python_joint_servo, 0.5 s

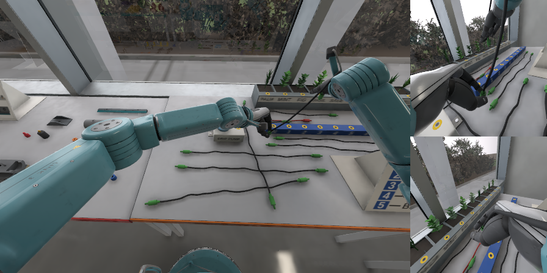R joints 55 47 -27 106 15 -93 115, 641 -396 177, 68 16 -72, 21 -98 -3, 0, tips 15 36 123, 16 59 125, 7 43 69. L joints 82 -3 -84 69 54 -34 58, 540 -231 73, -14 -55 -82, -85 50 -18, 2, tips 15 -33 124, 17 -57 125, 7 -44 63. Torso joints 224. Base. Head 0 50. Camera 181 0 473, 64 0 -77, 0 -100 0
right.servo_j([0.962, 0.818, -0.477, 1.857, 0.262, -1.620, 2.000])
right.gripper.move(0.000)
right.move_thumb(0.015, 0.036, 0.123)
right.move_index(0.016, 0.059, 0.125)
right.move_middle(0.007, 0.043, 0.069)
left.servo_j([1.424, -0.060, -1.473, 1.207, 0.936, -0.587, 1.014])
left.gripper.move(0.002)
left.move_thumb(0.015, -0.033, 0.124)
left.move_index(0.017, -0.057, 0.125)
left.move_middle(0.007, -0.044, 0.063)
torso.move(0.224)
base.move(0.000, 0.000, 0.000)
head.move(0.000, 0.871)

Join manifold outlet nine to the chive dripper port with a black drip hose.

right.servo_j([0.956, 0.815, -0.481, 1.870, 0.257, -1.626, 2.007])
right.gripper.move(0.018)
right.move_thumb(0.015, 0.023, 0.124)
right.move_index(0.015, 0.070, 0.125)
right.move_middle(0.006, 0.044, 0.075)
left.servo_j([1.616, 0.023, -1.474, 1.386, 0.972, -0.716, 1.144])
left.gripper.move(0.000)
left.move_thumb(0.016, -0.042, 0.121)
left.move_index(0.018, -0.048, 0.122)
